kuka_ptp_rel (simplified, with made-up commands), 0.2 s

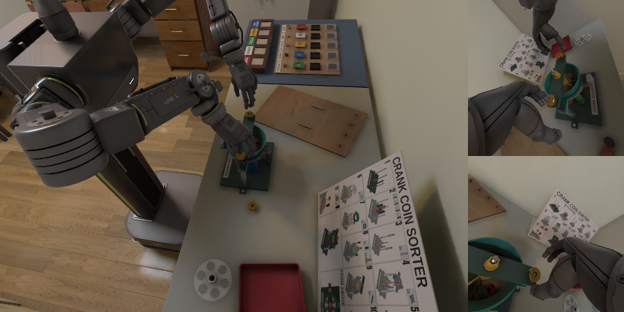R joints 118 35 -120 118 66 -76 107, 510 -131 1016, 0 0 -100, 94 -34 0, 52, tips 12 7 104, 20 72 105, 6 71 105, -8 34 55, -18 33 50. L joints 118 40 -122 116 85 -36 30, 485 65 1011, -1 1 -100, -65 76 1, 53, tips 12 -6 105, 20 -72 105, 5 -72 105, -8 -34 55, -18 -33 50. Torso joints 722. Base. Camera 629 -543 1556, -19 57 -80, 98 19 -10

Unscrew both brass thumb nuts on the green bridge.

R: GRIP(52.0)
L: PTP_REL {A1 -3.97, A2 -1.00, A3 4.34, A4 -5.01, A5 10.41, A6 -1.83, A7 -17.71}
